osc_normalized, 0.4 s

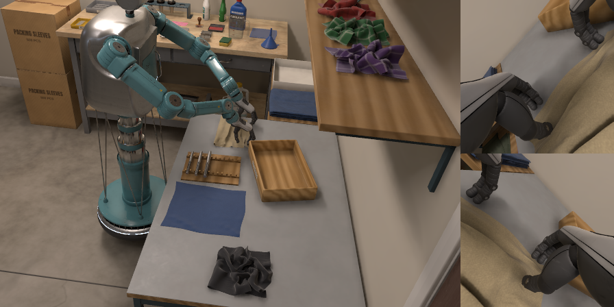R 598 -72 815, 0 0 -100, 100 8 0, 35, tips 15 22 124, 21 72 126, 4 72 125. L 593 96 815, 0 0 -100, -100 7 0, 36, tips 15 -21 124, 21 -72 125, 4 -72 125. Base. Camera 683 -1730 1960, -7 80 -59, 99 13 6

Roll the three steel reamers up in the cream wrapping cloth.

[-0.037, -0.013, 0.000, -0.009, 0.014, -0.012, 0.63, 0.001, 0.050, 0.001, 0.000, -0.049, 0.000, 0.000, -0.055, 0.001, -0.026, 0.005, -0.002, 0.006, 0.032, 0.000, 0.64, 0.005, -0.088, -0.013, -0.006, 0.054, -0.005, 0.000, 0.030, -0.006, 0.000, 0.000, 0.000]
